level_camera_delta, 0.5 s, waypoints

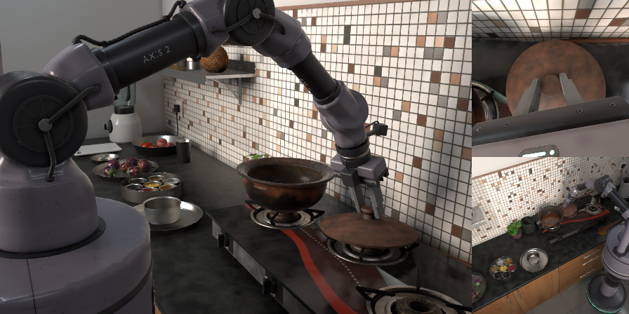R 306 390 997, 34 90 27, 66 -3 -75, 37. Camera 559, 0 26 97, 100 0 0

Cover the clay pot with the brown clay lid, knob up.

R500420490500500500490
